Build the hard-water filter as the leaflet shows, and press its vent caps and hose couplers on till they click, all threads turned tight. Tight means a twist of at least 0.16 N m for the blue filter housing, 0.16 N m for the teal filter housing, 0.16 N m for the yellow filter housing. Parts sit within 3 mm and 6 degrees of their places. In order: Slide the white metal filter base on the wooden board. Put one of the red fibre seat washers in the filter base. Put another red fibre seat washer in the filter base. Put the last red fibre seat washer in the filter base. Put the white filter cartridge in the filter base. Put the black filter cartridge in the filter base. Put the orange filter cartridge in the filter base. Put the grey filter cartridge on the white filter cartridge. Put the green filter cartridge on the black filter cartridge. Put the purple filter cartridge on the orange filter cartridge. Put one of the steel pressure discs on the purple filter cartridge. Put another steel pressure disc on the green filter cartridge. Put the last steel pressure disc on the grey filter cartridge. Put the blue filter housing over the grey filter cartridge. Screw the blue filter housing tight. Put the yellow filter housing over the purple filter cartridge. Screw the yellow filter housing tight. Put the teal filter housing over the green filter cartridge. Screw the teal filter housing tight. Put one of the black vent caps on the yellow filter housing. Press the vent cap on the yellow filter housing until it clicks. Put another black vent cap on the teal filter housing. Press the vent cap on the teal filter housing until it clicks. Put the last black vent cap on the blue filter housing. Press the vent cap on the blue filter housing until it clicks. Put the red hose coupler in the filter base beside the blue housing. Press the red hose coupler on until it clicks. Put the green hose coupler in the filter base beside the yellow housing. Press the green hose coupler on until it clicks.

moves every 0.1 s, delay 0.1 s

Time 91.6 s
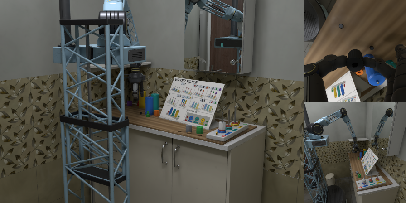C511 R476613866501600503508497600030t500472657i530601674m500525660r470594676e449439822

R540487463499513500500i500498501
R543492463499513500500
R543495463499513500500
R542495463499514500500
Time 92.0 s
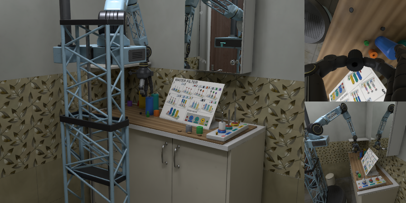C511 R492606850502600503525497597030t500472657i530600674m500525660r470594676e462430816

R542496463500514501500e539491488
R543496462500514501500e540492486
R543495462499514500500e540492484
R543495463499513500500e539493483
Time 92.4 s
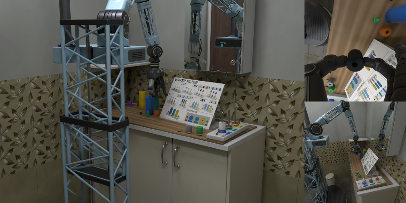C511 R510604835501600502544497590030t500472657i530600675m500525660r470594676e479425811

R542496464499513500500e538494482
R542496463500514500500e537495481
R543495463500514500500
R543495463500513500500
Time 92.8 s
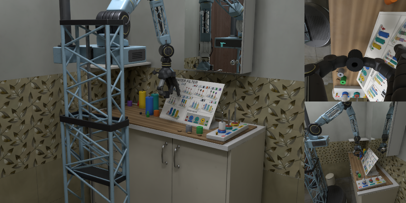C511 R528602819502600501561498579030t500472657i530600675m500525660r470594676e496423803

R543495464500513500500
R543496464500514500500
R543496463499514500500
R543496463499514500500e524501484
